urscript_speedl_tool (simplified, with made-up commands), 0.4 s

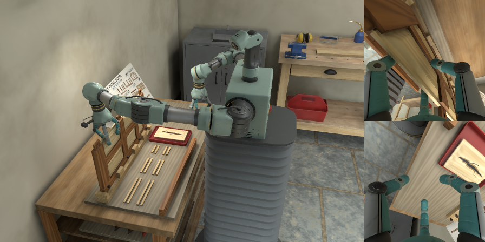R 73 1036 1757, 0 100 0, -97 0 26, 72, tips 0 -44 147, 38 22 146, -38 22 147. L -366 924 1338, 14 99 -3, -96 14 26, 66, tips 0 24 145, 43 -25 146, -43 -25 147. Base. Camera 2012, -1 53 85, 100 3 0

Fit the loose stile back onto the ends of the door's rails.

right: speedl(in_tool([0.110, -0.001, 0.008, 0.00, 0.00, 0.00]), a=5)
right: rq_move(127)
right: set_thumb([0.000, 0.000, 0.000])
right: set_index([0.000, 0.000, 0.000])
right: set_middle([0.000, 0.000, 0.000])
left: speedl(in_tool([0.000, -0.050, -0.132, -0.22, 0.00, 0.00]), a=5)
left: rq_move(119)
left: set_thumb([0.000, 0.053, 0.003])
left: set_index([-0.007, 0.005, 0.000])
left: set_middle([0.008, 0.003, 0.000])
set_base([0.000, 0.000, 0.000])
